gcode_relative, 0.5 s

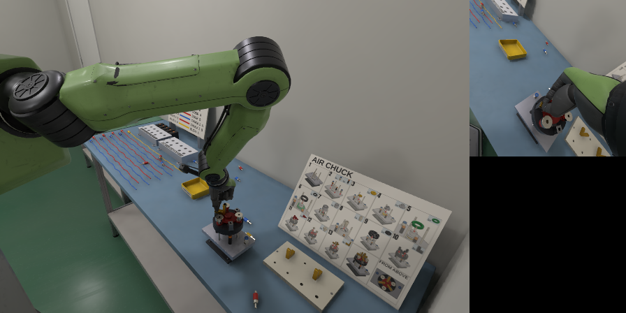R 381 -305 162, -9 5 -99, 99 4 -9, 0, tips 14 39 123, 18 51 125, 6 44 68, -10 41 60. Base. Camera -181 -612 678, 81 36 -47, 42 -91 3

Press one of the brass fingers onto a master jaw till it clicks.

G91 G1 X0.0 Y0.1 Z5.5
M100 (thumb) -0.3 -4.0 1.9
M100 (index) -1.2 5.2 1.3
M100 (middle) 0.0 0.0 5.9
M100 (ring) 0.0 -0.5 5.8
